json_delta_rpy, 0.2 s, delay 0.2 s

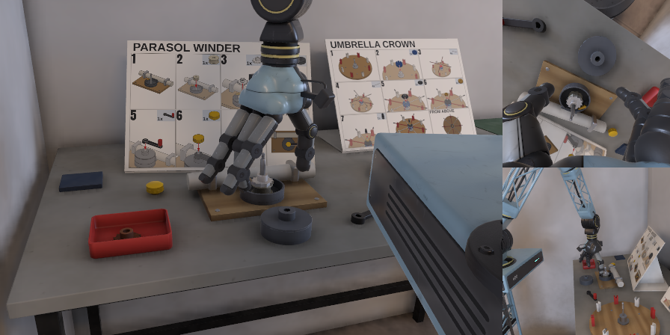R 454 310 871, 1 0 -100, -66 75 0, 114, tips 0 -71 176, 30 124 157, 0 66 178, -30 120 161. Camera -230 354 1139, 93 -1 -36, 0 -100 2

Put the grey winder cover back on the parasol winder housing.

{"arm": {"position": {"x": -14.5, "y": -4.7, "z": -4.7}, "rotation": {"roll": -0.1, "pitch": 0.4, "yaw": -0.8}, "grip": 0.72, "thumb": {"thumb_x": 0.0, "thumb_y": 4.0, "thumb_z": -0.8}}}
